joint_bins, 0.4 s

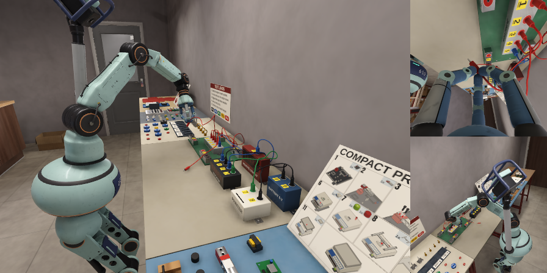R joints -38 35 80 -29 79 87, 464 230 182, 5 -49 -87, 78 -53 34, 5, tips 0 -13 146, 9 3 145, -8 4 146. Torso joints 287. Base. Camera 236 -956 499, 25 91 -33, 96 -27 -1

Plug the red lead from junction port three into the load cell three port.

112 143 109 98 129 189 0 128 128 128 128 128 128 128 128 128 128 128 128 128
